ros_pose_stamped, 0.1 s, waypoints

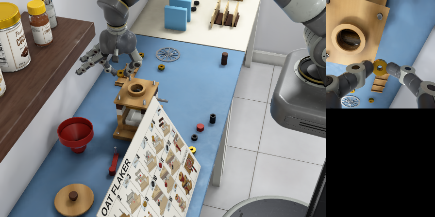R 663 65 206, 8 -11 -99, 95 31 4, 19, tips 0 -23 175, 30 126 155, 0 19 177, -30 125 157. Base. Camera 89 1090 1098, 28 -68 -67, -93 -38 -1
pose: {position: {x: 0.6634, y: 0.0647, z: 0.2056}, orientation: {x: 0.585, y: 0.808, z: -0.020, w: 0.063}}
gripper: {position: 0.0189}
thumb: {thumb_x: 0.0000, thumb_y: -0.0233, thumb_z: 0.1751}
index: {index_x: 0.0303, index_y: 0.1263, index_z: 0.1552}
middle: {middle_x: 0.0000, middle_y: 0.0189, middle_z: 0.1774}
ring: {ring_x: -0.0303, ring_y: 0.1248, ring_z: 0.1569}
base: {forward: 0.0000, left: 0.0000, turn_left: 0.000}

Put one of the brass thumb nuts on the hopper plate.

pose: {position: {x: 0.6356, y: 0.0534, z: 0.2156}, orientation: {x: 0.311, y: 0.948, z: -0.056, w: 0.032}}
gripper: {position: 0.0045}
thumb: {thumb_x: 0.0000, thumb_y: -0.0074, thumb_z: 0.1689}
index: {index_x: 0.0303, index_y: 0.1259, index_z: 0.1555}
middle: {middle_x: 0.0000, middle_y: -0.0060, middle_z: 0.1663}
ring: {ring_x: -0.0303, ring_y: 0.1273, ring_z: 0.1544}
base: {forward: 0.0004, left: 0.0000, turn_left: 0.000}
